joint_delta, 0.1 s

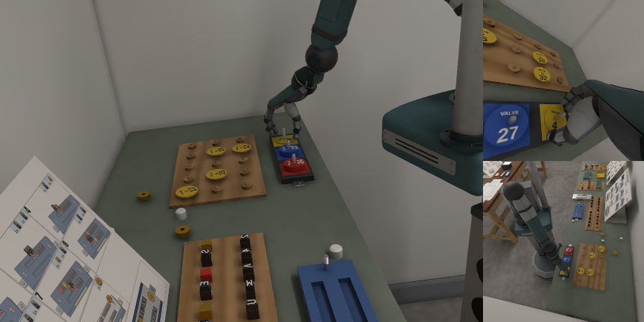R joints -29 29 129 -16 0, 470 245 38, 0 0 -100, 87 49 0, 57, tips 15 11 124, 21 84 126, 4 82 125. Torso joints 683. Base. Camera -567 743 508, 85 -30 -42, -38 -92 -11

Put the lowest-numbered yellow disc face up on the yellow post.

R483469474558500499t500500500i500498500m500501500
